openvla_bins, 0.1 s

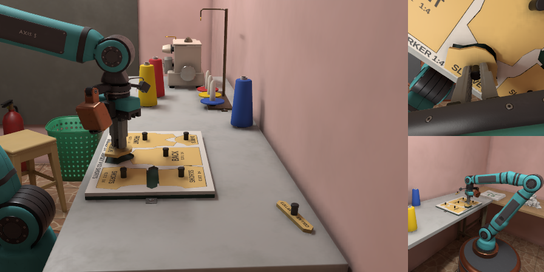R -216 16 1126, -2 95 32, 85 19 -49, 14. Camera 430, 2 -95 -32

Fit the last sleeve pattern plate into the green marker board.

128 128 128 128 128 128 0
